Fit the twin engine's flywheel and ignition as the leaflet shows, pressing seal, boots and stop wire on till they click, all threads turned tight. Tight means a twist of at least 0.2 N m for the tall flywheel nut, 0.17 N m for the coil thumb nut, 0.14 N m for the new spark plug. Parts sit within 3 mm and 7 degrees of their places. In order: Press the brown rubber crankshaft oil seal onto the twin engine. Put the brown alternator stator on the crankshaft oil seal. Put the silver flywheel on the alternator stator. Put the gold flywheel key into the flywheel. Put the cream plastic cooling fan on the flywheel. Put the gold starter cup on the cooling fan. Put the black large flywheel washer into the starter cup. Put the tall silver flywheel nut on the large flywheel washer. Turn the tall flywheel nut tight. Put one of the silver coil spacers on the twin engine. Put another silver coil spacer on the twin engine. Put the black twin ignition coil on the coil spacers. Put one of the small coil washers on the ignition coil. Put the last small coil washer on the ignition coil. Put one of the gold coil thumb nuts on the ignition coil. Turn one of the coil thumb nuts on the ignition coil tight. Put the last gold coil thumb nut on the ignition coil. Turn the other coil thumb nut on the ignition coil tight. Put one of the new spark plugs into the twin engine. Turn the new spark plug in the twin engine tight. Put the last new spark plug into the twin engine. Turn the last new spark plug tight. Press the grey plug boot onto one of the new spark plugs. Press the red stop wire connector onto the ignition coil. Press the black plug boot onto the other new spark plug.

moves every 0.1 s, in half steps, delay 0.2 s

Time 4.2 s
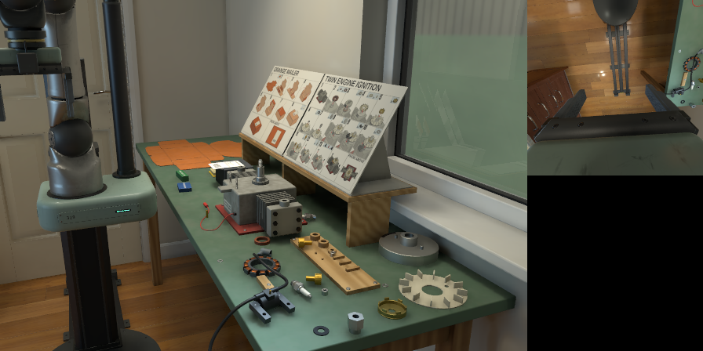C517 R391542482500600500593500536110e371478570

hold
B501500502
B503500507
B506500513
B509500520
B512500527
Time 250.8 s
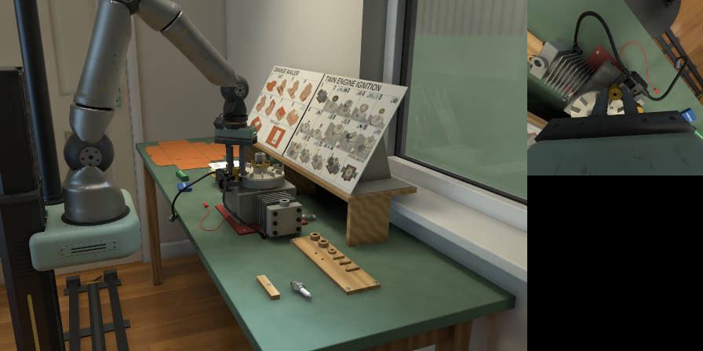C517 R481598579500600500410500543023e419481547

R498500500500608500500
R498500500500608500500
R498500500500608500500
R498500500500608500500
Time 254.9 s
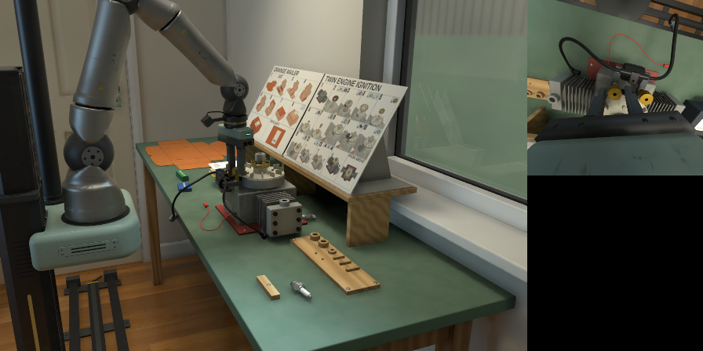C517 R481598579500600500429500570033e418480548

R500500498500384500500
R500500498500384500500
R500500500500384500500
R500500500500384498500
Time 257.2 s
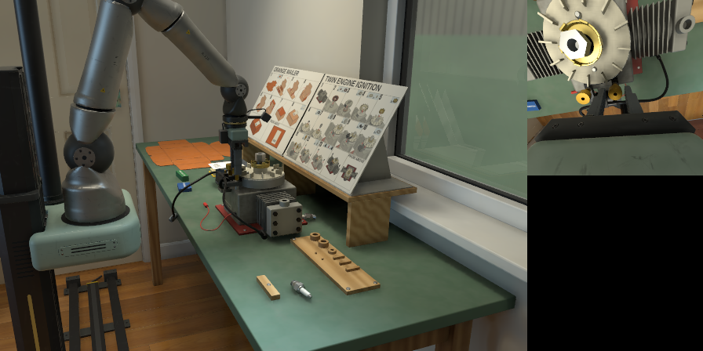C517 R481598579500600500523500403033e421481543

R500500500500608500500
R500498500500608500500
R500498500500608500500
R500498500500608500500
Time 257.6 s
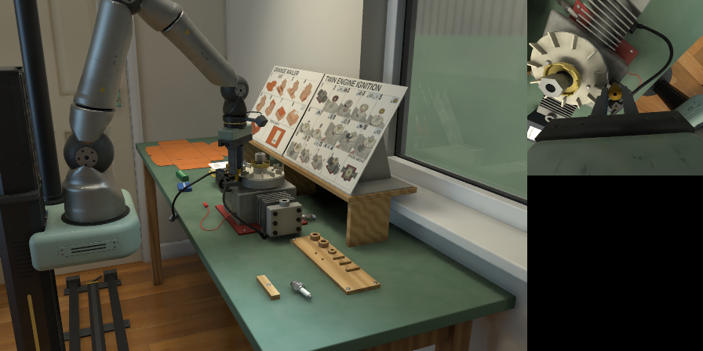C517 R481598579500600500446500416023e421481544

R500498500500608500500
R500498500500608500500
R500498500500608500500
R498498500500608500500
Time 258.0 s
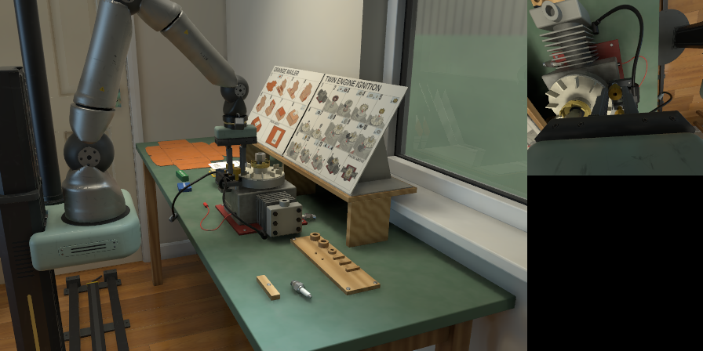C517 R481598579500600500401500483023e420481546

R498498500500608500500
R498498500500608500500
R498498500500608500500
R498498500500608500500
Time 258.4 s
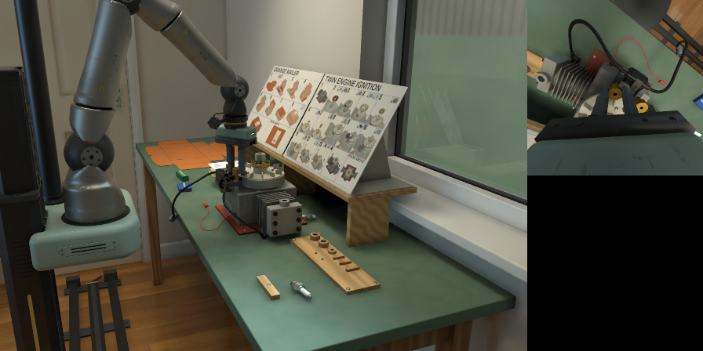C517 R481598579500600500421500561023e419480548

R498498500500608500500
R498498500500606500500
R498498500500606500500
R498498500500608500500
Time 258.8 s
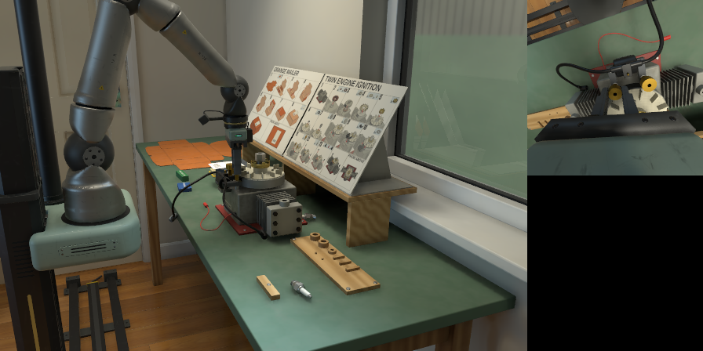C517 R481598579500600500491500600023e418481549

R498498500500608500500
R498498500500608500500
R498498500500608500500
R498498502500608500500
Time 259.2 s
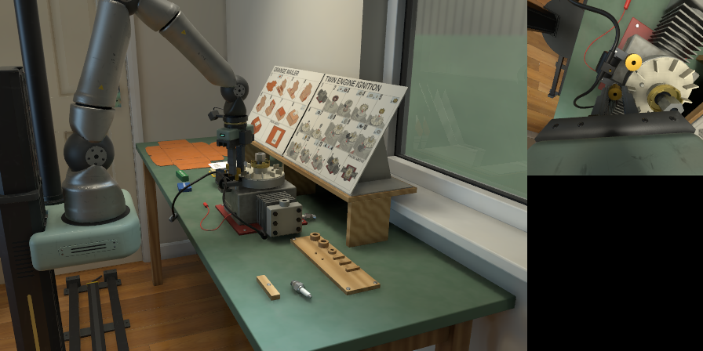C517 R481598579500600500566500575023e418481551

R498498502500608500500
R498498502502608500500
R498498502500608500500e492500514
R500498502500608500500
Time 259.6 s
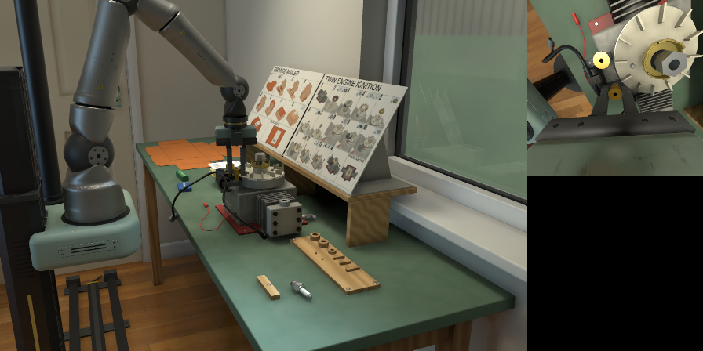C517 R481598579500600500600500502023e417481552

R500498502500600500500
R500498502500562500500
hold
hold
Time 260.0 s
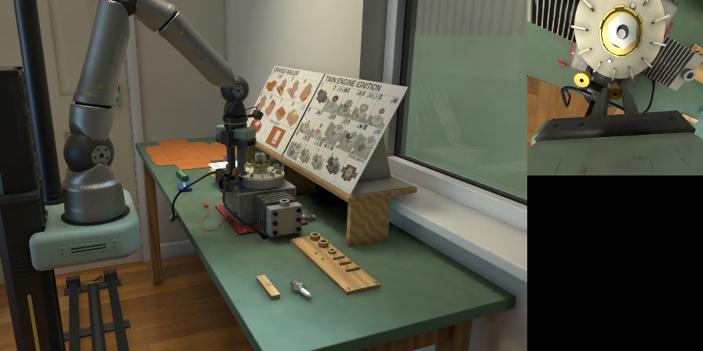C517 R481598579500600500574500433023e416481555

hold
R500498500500450500511
R500498500500400500500
R500498502500384500500
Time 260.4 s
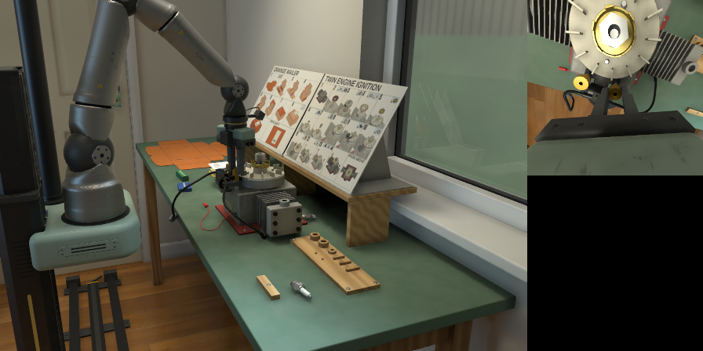C517 R481598579500600500575500434023e416481555

R500498502500384500500
R500498500500384500500
R500500498500384500500
R500500500500384500500
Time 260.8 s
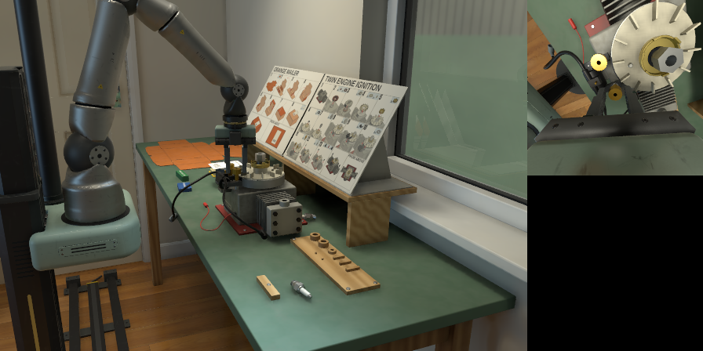C517 R481598579500600500599500514034e416481553

R500500500500384500500
R500500500500384502500
R500500500500384502500
R500500500500384500500
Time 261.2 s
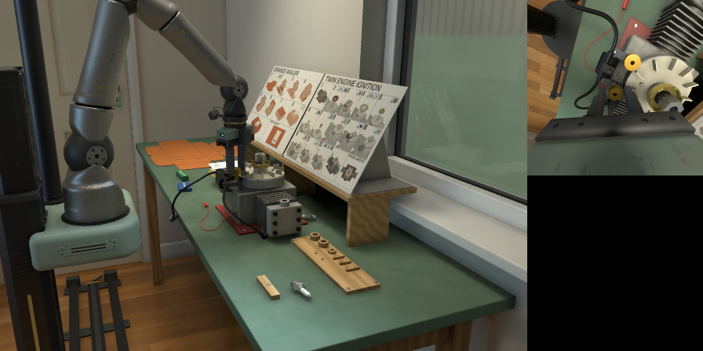C517 R481598579500600500551500586034e417480551

R500500500500384500500
R500500500500384500500
R500500500500384500500
R498500500500384500500
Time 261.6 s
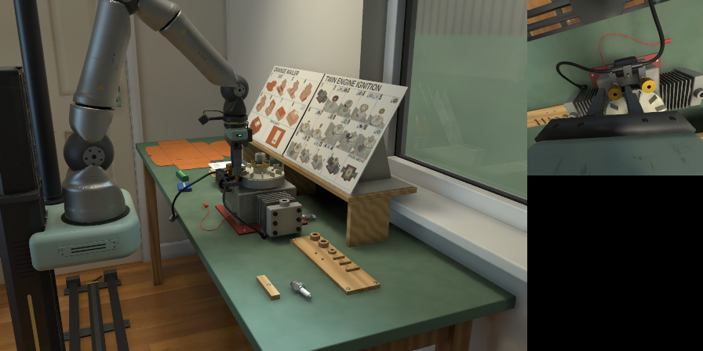C517 R481598579500600500466500594034e418480549

R500500500500384500500
R500500500500384500500
R500500500500384500500
R500500498500384500500
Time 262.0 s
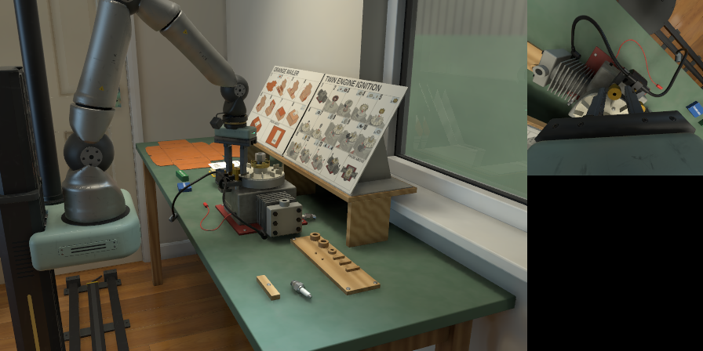C517 R481598579500600500406500533034e419480547

R500500498500384500500
R500500500500384500500
R500500500500384500500
R500500500500384500500
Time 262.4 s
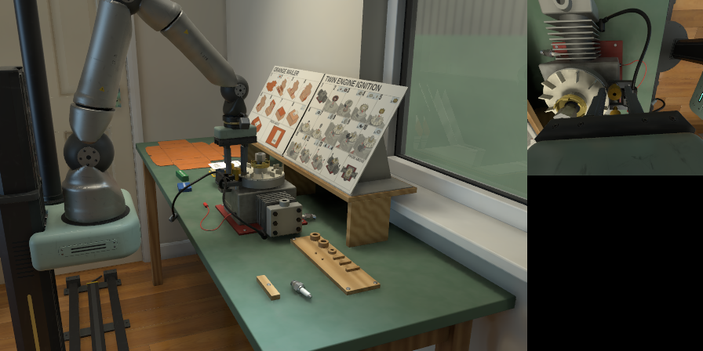C517 R480598579500600500415500448034e420480546

R500500500500384500500
R500500500500384500500
R500500500500392500500
R500500500500432500500
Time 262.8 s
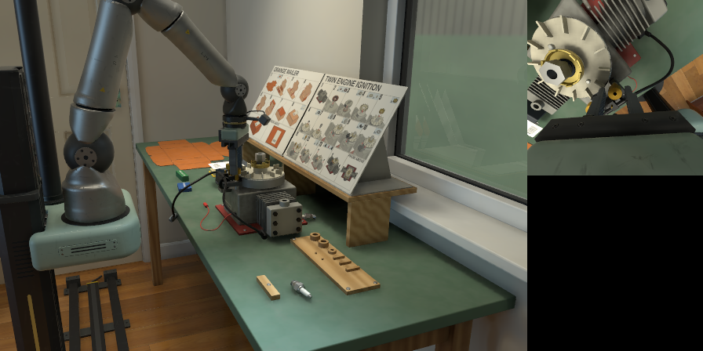C517 R481598579500600500486500401034e421481544

hold
hold
hold
R500500500500546500466
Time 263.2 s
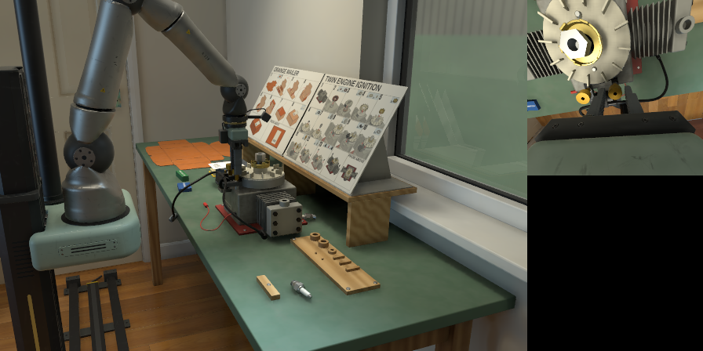C517 R481598579500600500527500404034e421481543

R500500500500592500500
R500500502500606500500
R500500500500608500500
R500500500500608500500
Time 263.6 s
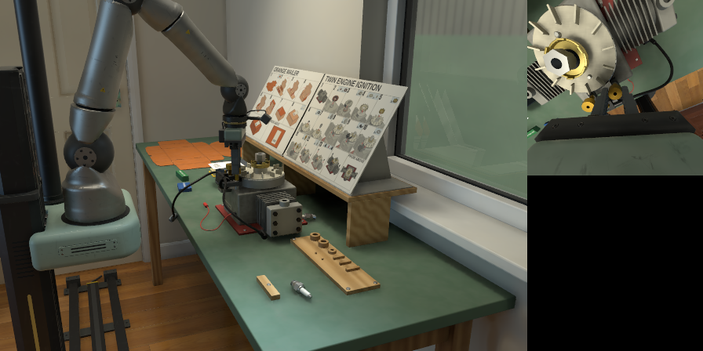C517 R481598579500600500483500401024e421481544

R500500500500608500500
R500500500500608500500
R500500498500608500500
R500500498500608500500
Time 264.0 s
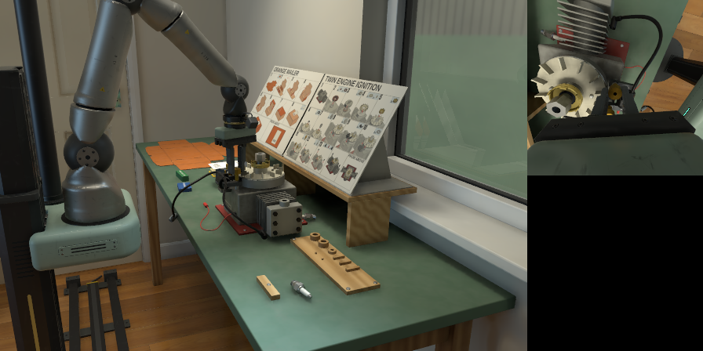C517 R481598579500600500416500445024e420481545

R500500498500608500500
R498500498500608500500
R498500498500608500500
R498500498500608500500
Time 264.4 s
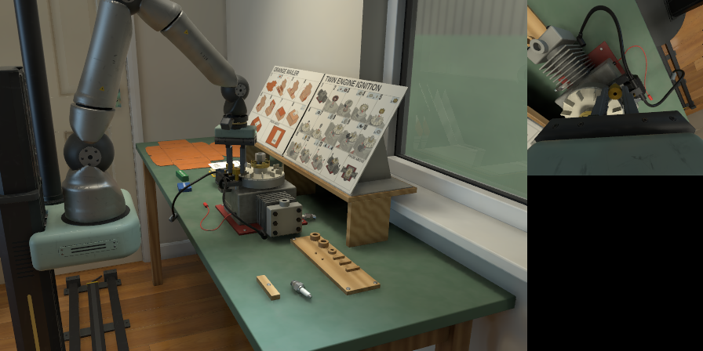C517 R481598579500600500403500524024e420481547

R498500498500608500500
R498500498500608500500
R498498500500606500500
R498498500500606500500
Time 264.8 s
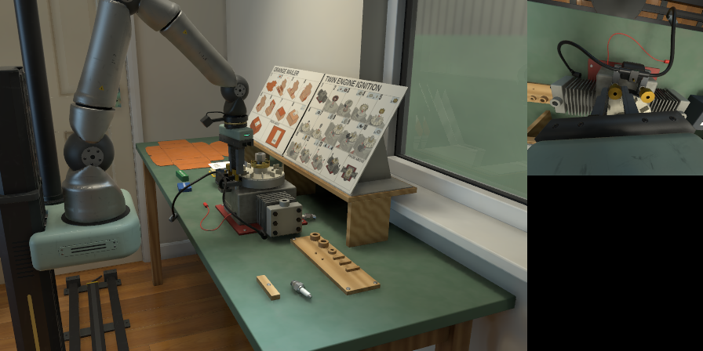C517 R481598579500600500452500588024e419480548

R498498500500608502500
R498498500500608502500
R498498500500608500500
R498498500500608500500
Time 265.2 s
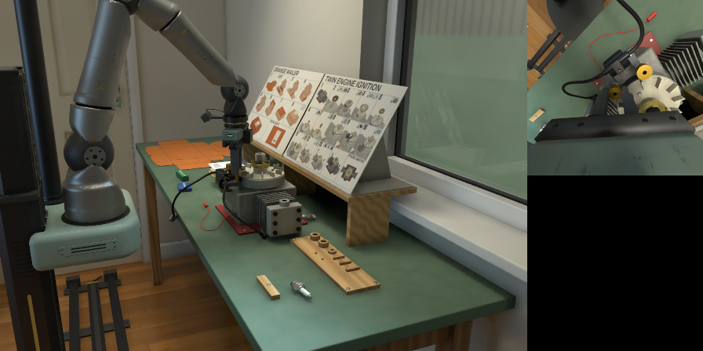C517 R481598579500600500531500595024e418480550

R498498500500608500500
R498498502500608500500
R498498502500608500500
R498498502500608500500e492502514
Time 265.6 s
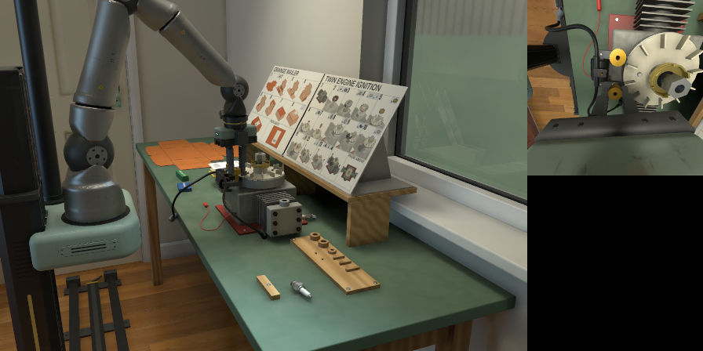C517 R481598579500600500591500542024e417480551

R498498502500602500500
R498498502500576500500
R500498502500550500500
R500498502500538500500
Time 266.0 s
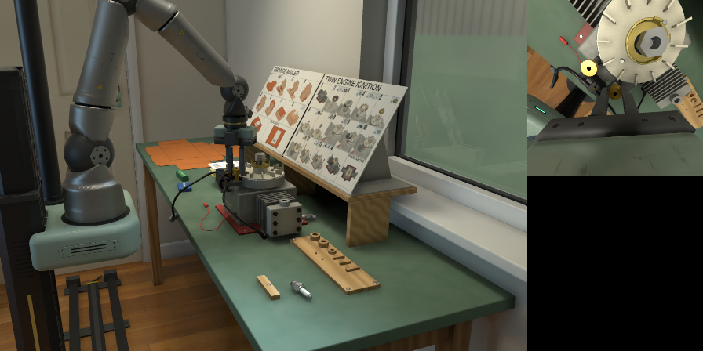C517 R481598579500600500594500466024e416481554

R500498502500536500500
R500498502500536500500
R500498502500532500500
R500498502500520500500
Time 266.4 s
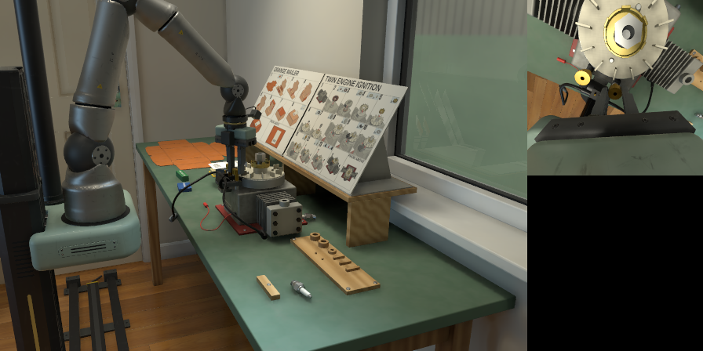C517 R481598579500600500580500439024e415481555

hold
hold
R500498502500450500510
R500498502500400500500
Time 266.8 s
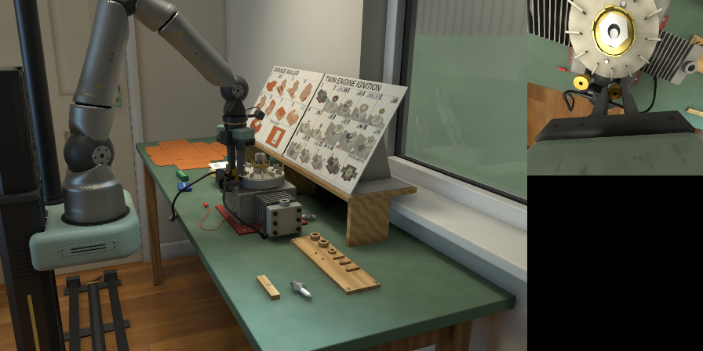C517 R481598579500600500571500430024e415481555

R500498500500382500500
R500500498500382500500
R500500500500384500500
R500500500500384502500
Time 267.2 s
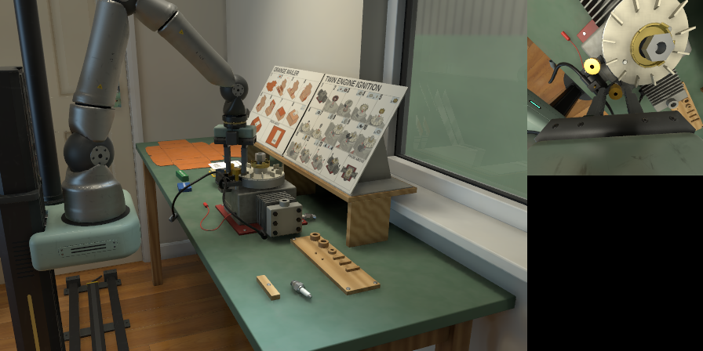C517 R481598579500600500600500493034e416481554

R500500500500384502500
R500500500500384500500
R500500500500384500500
R500500500500384500500
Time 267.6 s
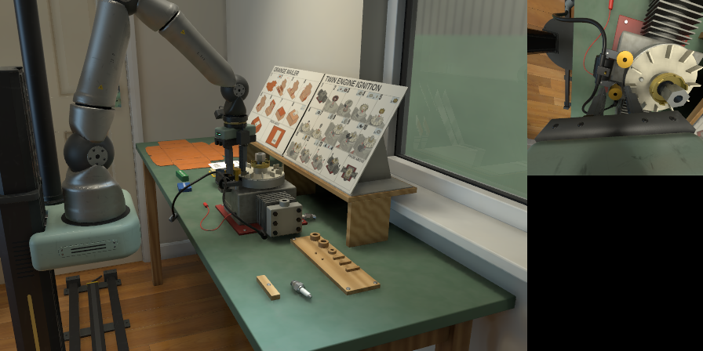C517 R481598579500600500569500573034e417481552

R500500500500384500500
R500500500500384500500
R500500500500384500500
R500500500500384500500
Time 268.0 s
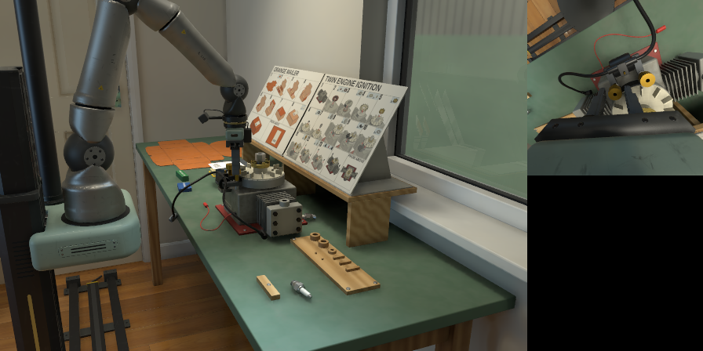C517 R480598579500600500487500599034e418481550

R500500500500384500500
R502500500500384500500
R500500500500384500500
R500500498500384500500
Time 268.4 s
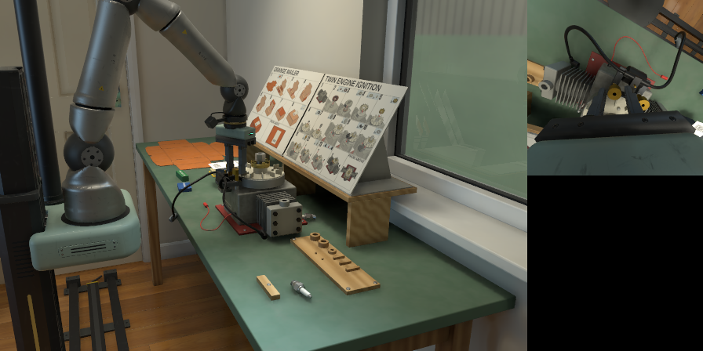C517 R481598579500600500415500553034e419481548

R500500498500384500500
R500500500500384500500
R500500500500384500500
R500500500500386500500
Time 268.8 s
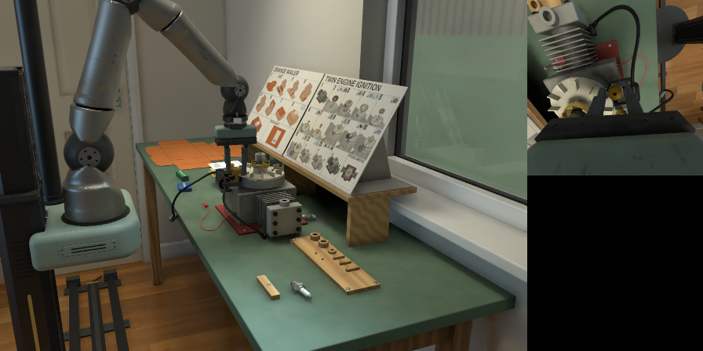C517 R481598579500600500405500467034e420481546

R500500500500386500500
R500500500500384500500
R500500500500384500500
R500500500500392500500
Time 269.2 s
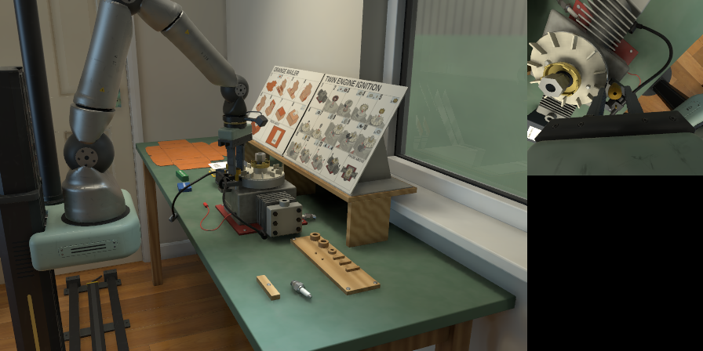C517 R481598579500600500465500406034e421481544

R500500500500432500500
hold
hold
hold
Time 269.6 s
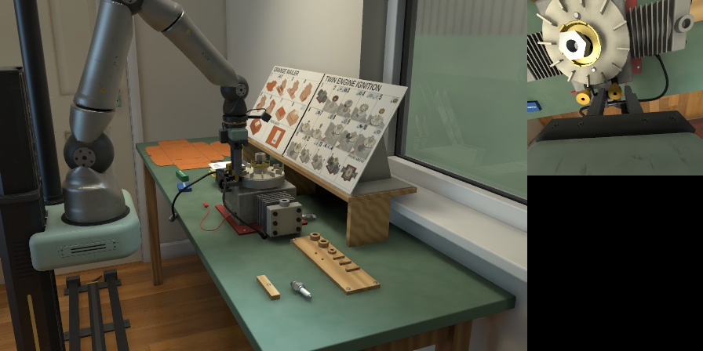C517 R481598579500600500527500404034e421481543

R500500500500546500466
R500500500500590500500
R500500500500606500500
R500500500500608500500
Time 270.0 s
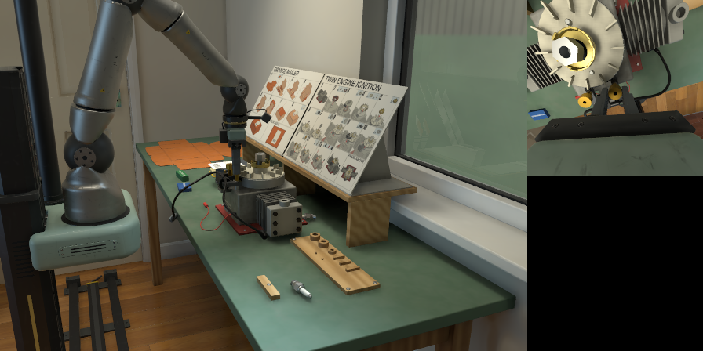C517 R481598579500600500504500400024e421481543

R500500500500608500500
R500500500500608500500
R500500500500608500500
R500500500500608500500
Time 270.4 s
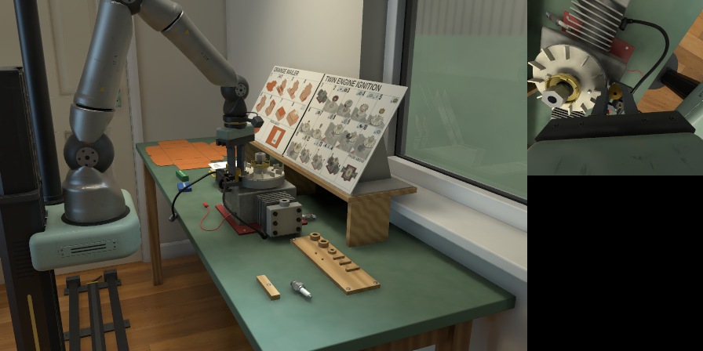C517 R481598579500600500430500429023e420481545

R500500500500608500500
R500500498500608500500
R498500498500608500500
R498500500500608500500
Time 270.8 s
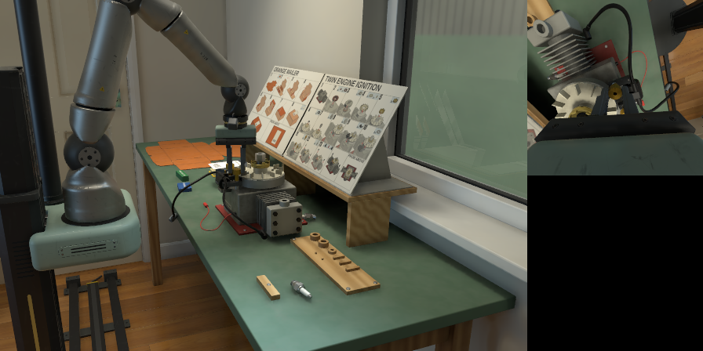C517 R481598579500600500400500504023e420481546

R498500500500608500500
R498500500500608500500
R498500500500608500500
R498500500500608500500
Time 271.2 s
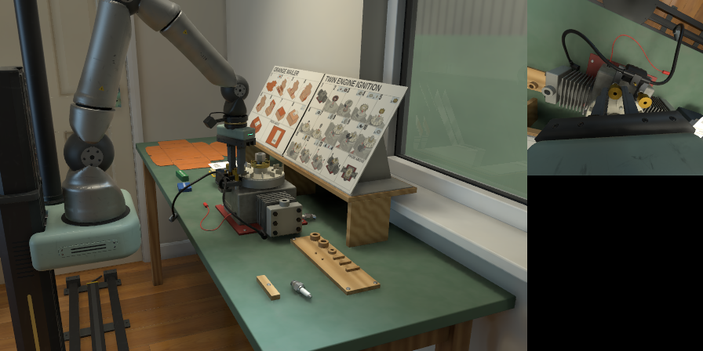C517 R481598579500600500435500576023e419481548

R498500500500608500500
R498500500500606502500
R498498500500606502500
R498498500500608500500
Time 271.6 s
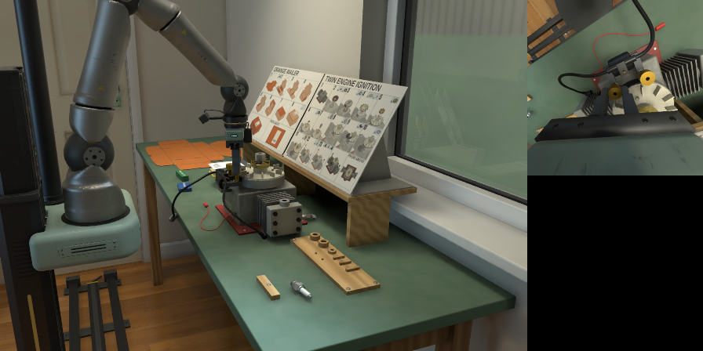C517 R481598579500600500511500599023e418481549

R498498500500608500500
R498498500500608500500
R498498502500608500500
R498498502500608500500
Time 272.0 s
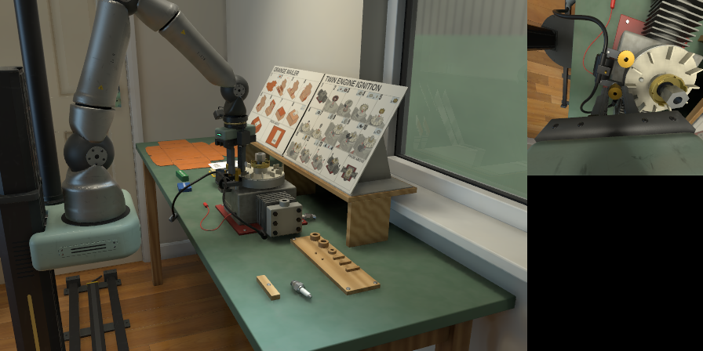C517 R481598579500600500580500559023e417481551

R498498502500608500500
R498498502500608500500e494500516
R498498502500606500500
R500498502500600500500
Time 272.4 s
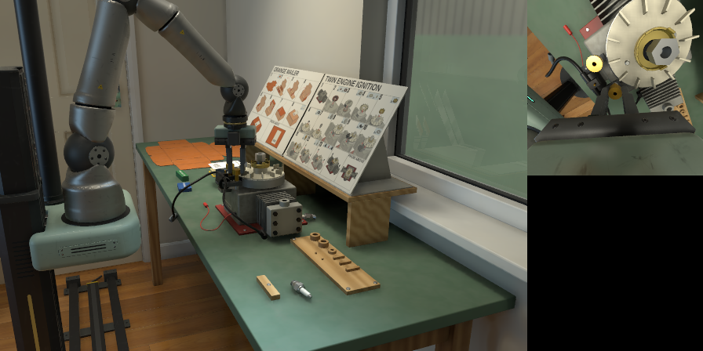C517 R481598579500600500598500481023e416481553

R500498502500562500500
R500498502500522500500
hold
hold
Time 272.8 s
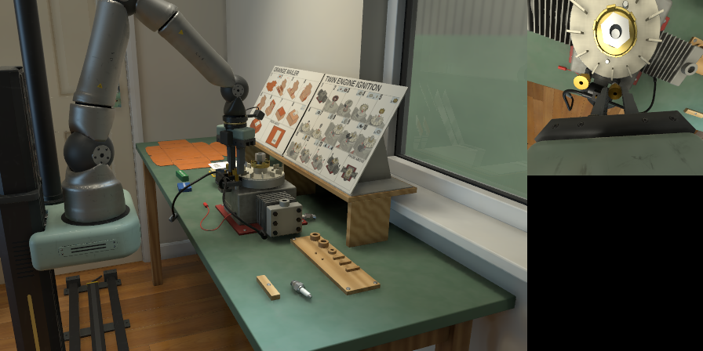C517 R481598579500600500572500430023e415481555

R500498502502450500510
R500498502502400500500
R500498500500382500500
R500500500500382500500
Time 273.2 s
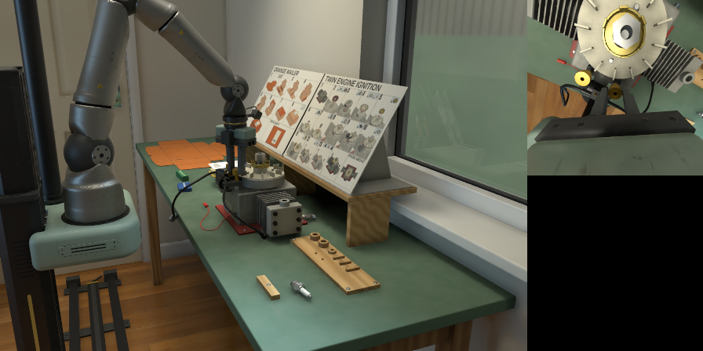C517 R481598579500600500586500450034e416481555

R500500500500384500500
R500500500500384500500
R500500500500384500500
R500500500500384500500
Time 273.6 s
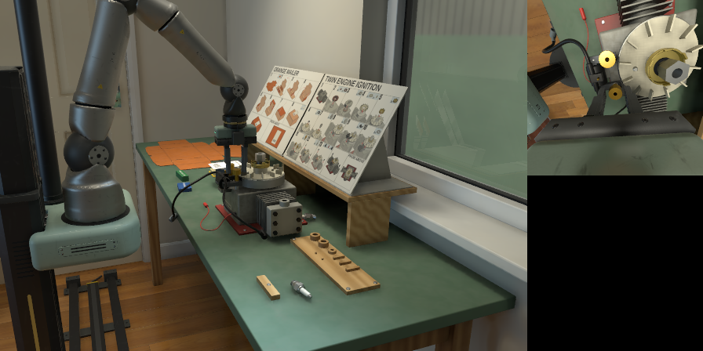C517 R481598579500600500593500536033e416480553

R500500500500384500500
R500500500500384500500
R500500498500384500500
R500500498500384500500
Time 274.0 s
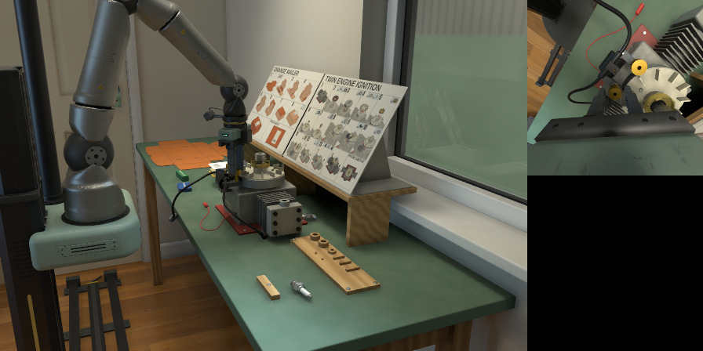C517 R481598579500600500531500595033e417480551

R500500500500384500500
R500500502500384500500
R500500500498384500500
R500500500498384500500
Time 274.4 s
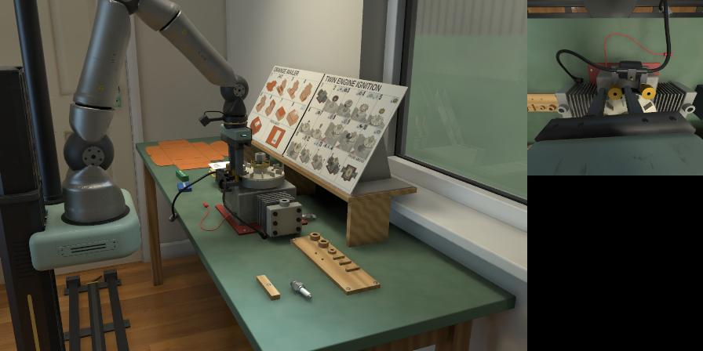C517 R481598579500600500446500584033e418480549

R500500500500384500500
R500500500500384500500
R500500500500384500500
R500500500500384500500
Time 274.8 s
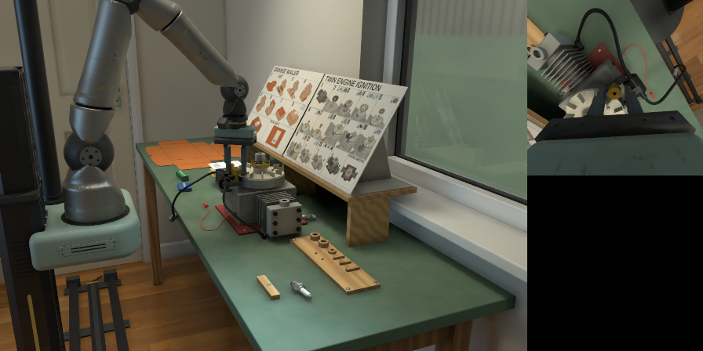C517 R481598579500600500401500511033e419480547

R500500498500386500500
R500500500500384500500
R500500500500384500500
R500500500500384500500
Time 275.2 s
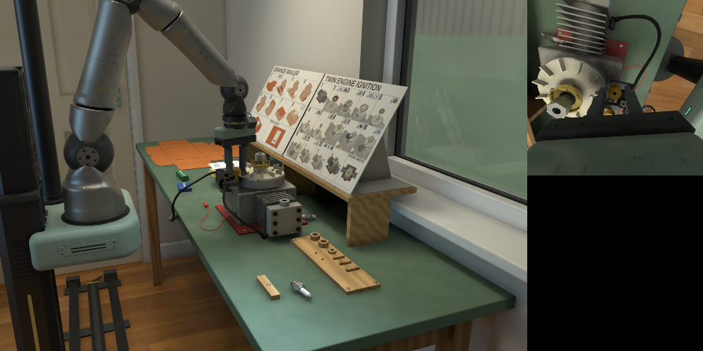C517 R480598579500600500428500430033e420480545

R500500500500384500500
R500500500500392500500
R500500500500434500500
R500500500500478500500
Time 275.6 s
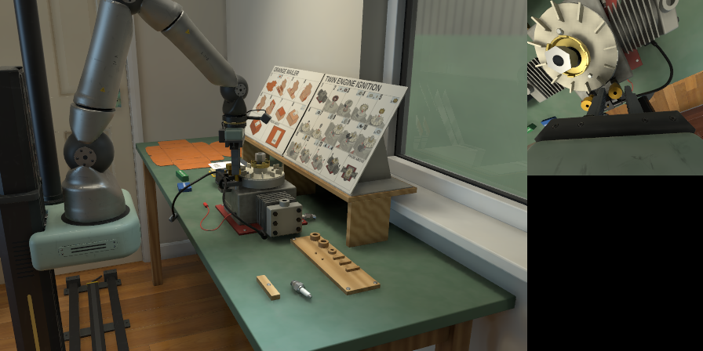C517 R481598579500600500508500400033e421480543

hold
hold
R502500500500546500466
R500500500500592500500
